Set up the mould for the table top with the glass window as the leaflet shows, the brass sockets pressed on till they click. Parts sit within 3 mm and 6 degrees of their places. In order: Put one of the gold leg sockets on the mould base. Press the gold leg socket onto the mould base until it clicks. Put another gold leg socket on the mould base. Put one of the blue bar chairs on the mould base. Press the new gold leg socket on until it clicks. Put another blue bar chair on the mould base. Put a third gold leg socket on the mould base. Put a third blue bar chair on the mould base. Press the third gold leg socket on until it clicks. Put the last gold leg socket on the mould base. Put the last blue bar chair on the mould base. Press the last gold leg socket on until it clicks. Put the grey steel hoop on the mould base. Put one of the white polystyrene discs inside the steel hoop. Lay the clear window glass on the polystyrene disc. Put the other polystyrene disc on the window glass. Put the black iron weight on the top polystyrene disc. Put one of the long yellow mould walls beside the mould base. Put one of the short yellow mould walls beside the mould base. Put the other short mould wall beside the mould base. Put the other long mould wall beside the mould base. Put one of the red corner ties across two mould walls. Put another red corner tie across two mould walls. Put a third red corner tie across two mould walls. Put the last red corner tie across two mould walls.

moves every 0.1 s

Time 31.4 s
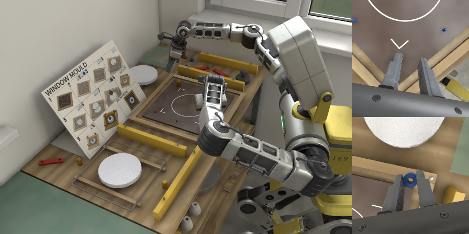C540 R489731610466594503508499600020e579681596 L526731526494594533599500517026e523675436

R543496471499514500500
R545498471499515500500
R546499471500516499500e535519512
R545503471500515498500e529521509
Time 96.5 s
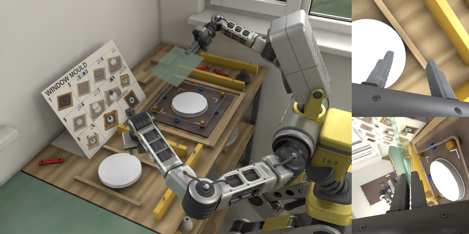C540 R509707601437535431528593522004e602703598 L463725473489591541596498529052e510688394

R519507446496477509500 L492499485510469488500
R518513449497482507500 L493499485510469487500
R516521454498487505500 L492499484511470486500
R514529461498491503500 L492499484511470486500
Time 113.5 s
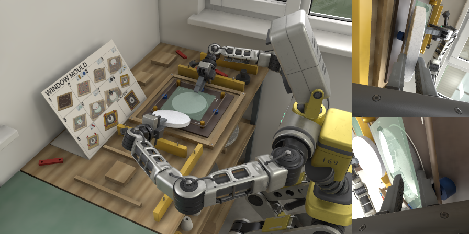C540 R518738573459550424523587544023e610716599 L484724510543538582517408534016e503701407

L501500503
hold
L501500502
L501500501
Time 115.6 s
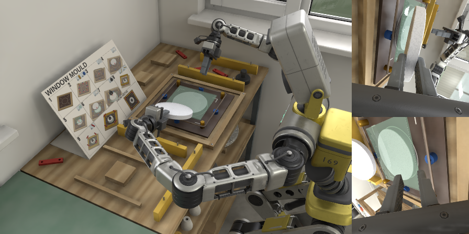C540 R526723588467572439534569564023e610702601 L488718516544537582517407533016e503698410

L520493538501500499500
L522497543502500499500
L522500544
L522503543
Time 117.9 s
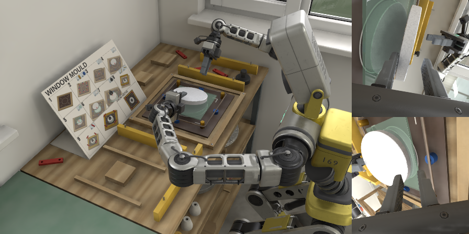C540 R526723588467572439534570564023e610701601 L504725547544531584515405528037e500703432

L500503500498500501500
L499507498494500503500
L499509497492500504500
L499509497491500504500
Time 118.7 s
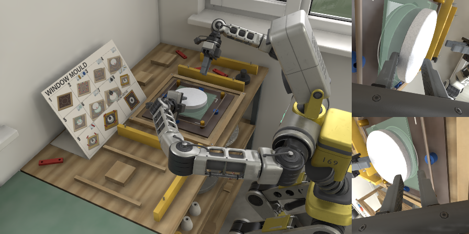C540 R526723588467572439534570564023e610701601 L503730546540551576524414545037e500694435

L497501495
L497501495
L499500496
hold
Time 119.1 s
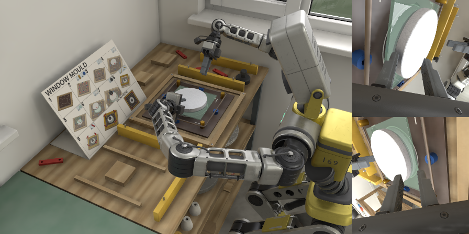C540 R526723588467572439534570564023e610701601 L502731544540551576524414545037e500694433

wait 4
L499500501
hold
hold
hold
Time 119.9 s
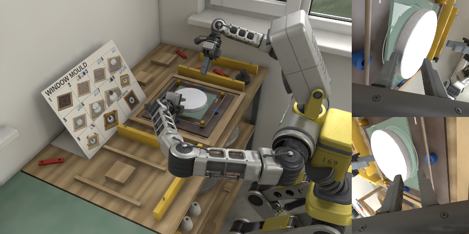C540 R526723588467572439534570564023e610701601 L502730544540551576524414545037e500694433

R494497491509499501500 L497494494
R488495482518498501500 L495488489
R484491474526496501500 L494481488
R483491471530496501500 L496481493
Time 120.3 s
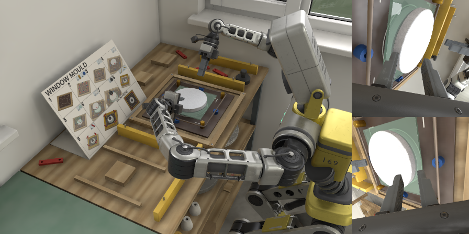C540 R521721582469584455531554579023e607697600 L500726541540551576524414545037e500692430

R481489469532495500500 L498487496
R481488470531495498500
R483489473528495497500 L500500500
R487490477524495497500
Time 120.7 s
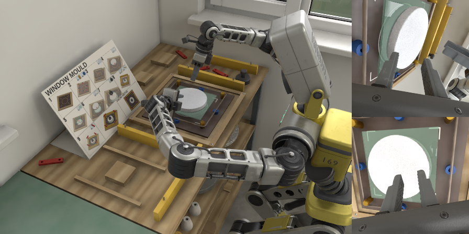C540 R514716569473596494525513596023e594687593 L500723540540551576524414545037e500691429

R493494487515497498500
R497498495
L500500501499500500500
hold
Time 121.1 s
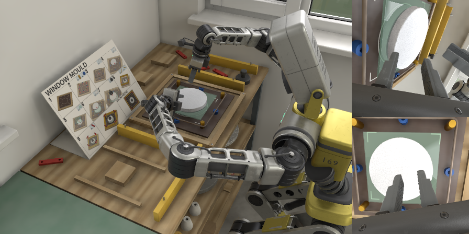C540 R511715566475597507523499597023e589683590 L500723540540551576524414546037e500691430

hold
hold
B500500493
B500500479
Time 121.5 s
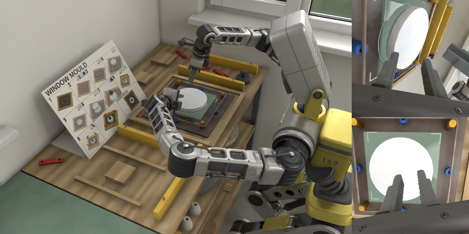C540 R512715566475597506523500597023e589683590 L500723540540552576524414546037e500690430

R501500501 B500500464
L501500501 B500500451
R501500501 L501500501 B500500440
R501500501 L501500501 B500500432
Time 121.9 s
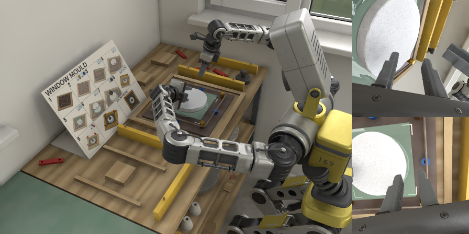C540 R526715579476597510536500593023e605683592 L510723555550552569530414542037e495690446

B500500427
B500500425
L500500500 B500500427
B500500433
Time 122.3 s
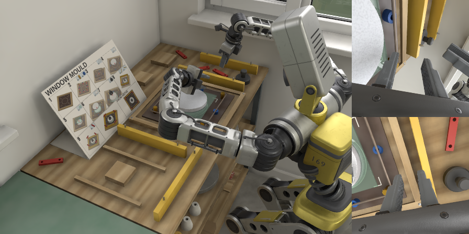C540 R551715595479597514556500583023e632683591 L531723575564552557538414535037e492690472

B500500441
B500500452
B500500465
L499500499 B500500479
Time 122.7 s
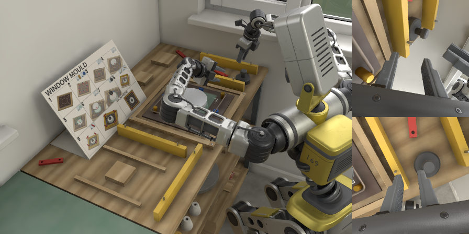C540 R570715603481597517567500574023e649683586 L547723586572552547543414529037e493690490

R499500499
R498500499 L498500499
hold
hold
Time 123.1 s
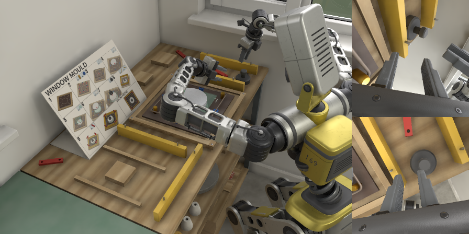C540 R571715603481597518568500573023e650683586 L548723586572552546543414528037e493690491

hold
R501505503503509499521 L500500500
R503511506506519499500
R504513508509526499500
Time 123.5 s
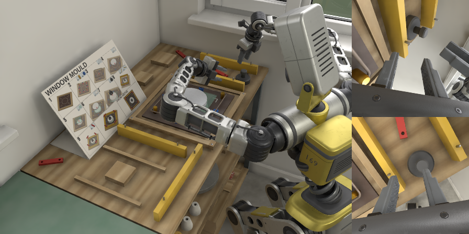C540 R572717605485596524577496563044e649683586 L548723587572552546543414528037e493690491

R505512509511530500500
R505511508513532502500
R505510508514532503500
R504510509515531505500
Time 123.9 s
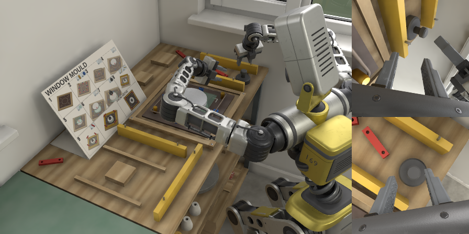C540 R574722608499590545597490522044e646683585 L548723587572552546543414528037e493690491

R504510508516530506500
R505511508516527507500
R504511507514522506500
R502508505508513504500
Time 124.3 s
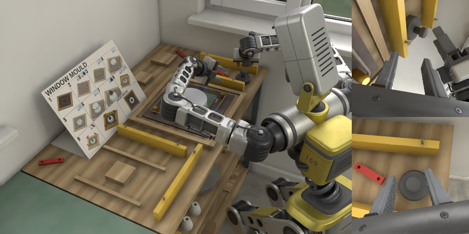C540 R576726611513578561598498482044e640684585 L548723587572552546543414528037e493690491

hold
R501500500
hold
R500501500
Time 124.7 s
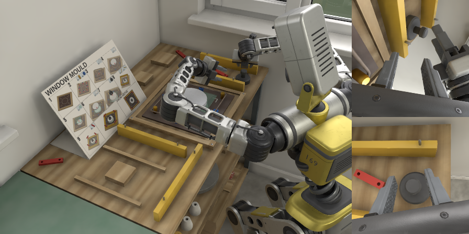C540 R576727612514577563597500478044e640685585 L548723587572552546543414528037e493690491

R499506498
R499512497
R499517498500499499500
R499518499
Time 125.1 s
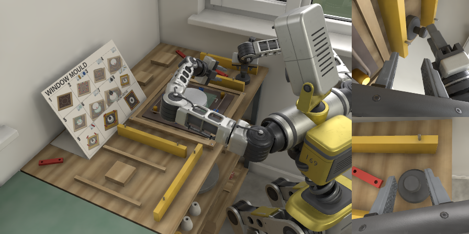C540 R576732611514577563598500478044e639687585 L548723587572552546543414528037e493690491

R499516499500500500500
R500514500
R500508500
R500503500
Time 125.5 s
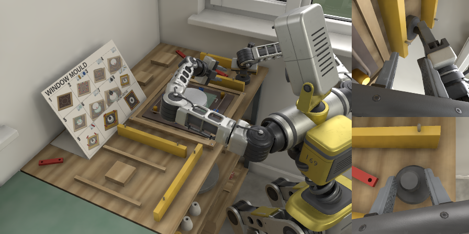C540 R575737611514576563598500478044e639690586 L548723587572552546543414528037e493690491

hold
hold
R500500500500500500460
R500500500500500500460
R500500500500500500467
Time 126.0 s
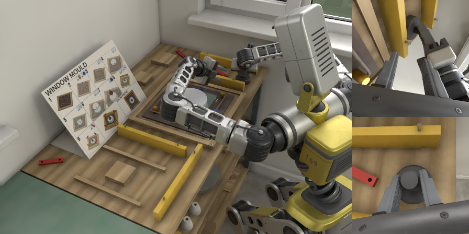C540 R575737611514577563598500478029e639690586 L548723587572552546543414528037e493690491

hold
R499492500500497500500 L495500495500498500500
R498479499500493500500 L487499485500495501500
R493462496501487501500 L478498474499492501500
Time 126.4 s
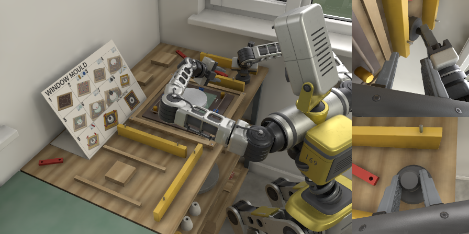C540 R575735611511577563599499483029e640688586 L545723584570552548543415530037e491690487

R486451490501481501500e509474496 L472497467499490501500
R477453484501475500500 L468498464499489501500
R468461478501472500500 L467498463500489500500
R463473473501470500500 L467499463500489500500
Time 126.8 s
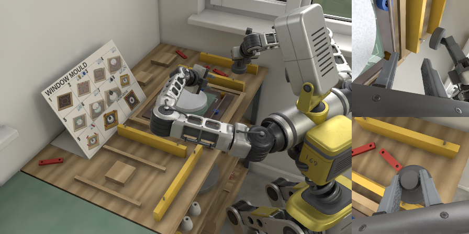C540 R566717605489577563599500517029e642680584 L532722570561553558538415537037e485688467

R460483470501469500500 L467499462499488500500
R461490470500468500500 L468498462499488500500
R462494470500468500500 L468498463500489500500
R462495469500468501500 L467498463500489501500
